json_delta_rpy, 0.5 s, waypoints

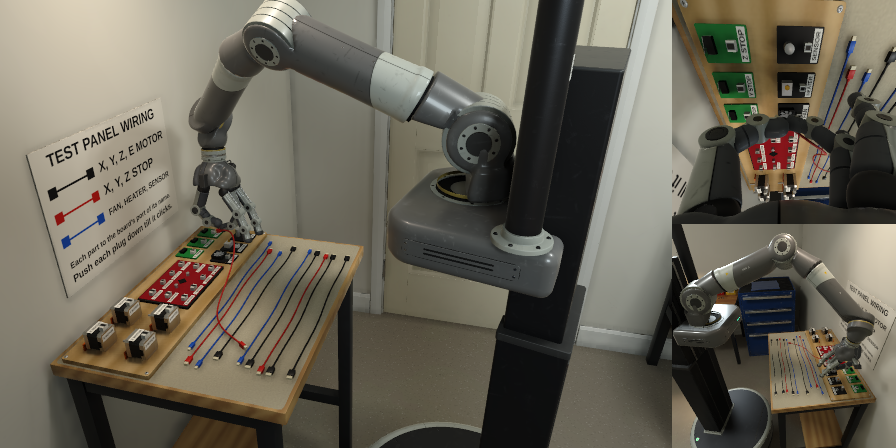R 683 -9 76, -9 14 -99, -98 -20 6, 0, tips 0 -6 154, 30 92 178, 0 12 164, -30 91 178. Base. Camera -155 898 694, 43 -78 -45, -88 -48 -1

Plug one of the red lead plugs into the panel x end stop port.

{"arm": {"position": {"x": -63.7, "y": -48.0, "z": 6.3}, "rotation": {"roll": -15.9, "pitch": 6.3, "yaw": -12.6}, "thumb": {"thumb_x": 0.0, "thumb_y": 13.2, "thumb_z": -6.1}, "index": {"index_x": 0.0, "index_y": 2.1, "index_z": -1.4}, "middle": {"middle_x": 0.0, "middle_y": -33.0, "middle_z": -27.1}, "ring": {"ring_x": 0.0, "ring_y": 3.3, "ring_z": -1.6}}}
